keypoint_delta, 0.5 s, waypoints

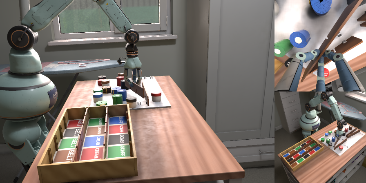R -36 391 1370, 0 100 0, 92 0 40, 1, tips 0 -9 147, 5 6 146, -6 6 145. Base. Camera 475, -1 30 95, 100 4 0

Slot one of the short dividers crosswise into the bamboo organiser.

R516446414482501484522500518t500525484i472482474m525483478
